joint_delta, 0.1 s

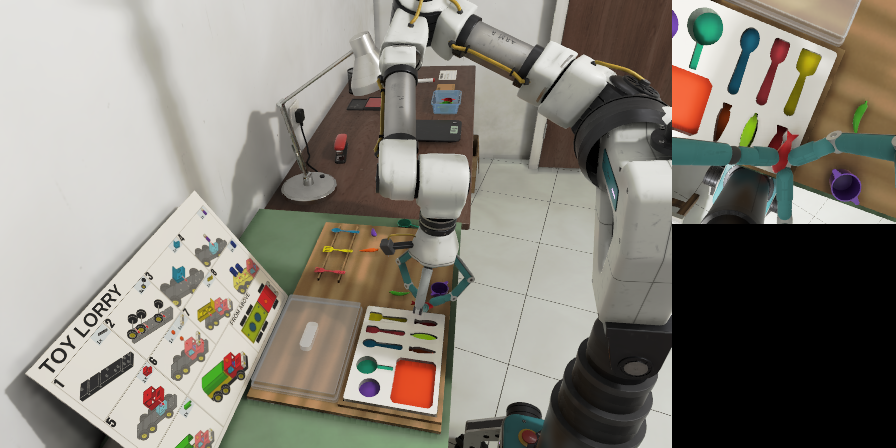R joints 123 19 -119 128 -86 59 18, 335 0 42, 7 3 -100, -10 -99 -4, 10, tips 0 -12 167, 9 6 167, -10 6 167. Torso joints 255. Camera 255 610 699, 30 -76 -58, -95 -30 -9

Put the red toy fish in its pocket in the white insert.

R473486497470531508431490t500502499i500498499m502497499
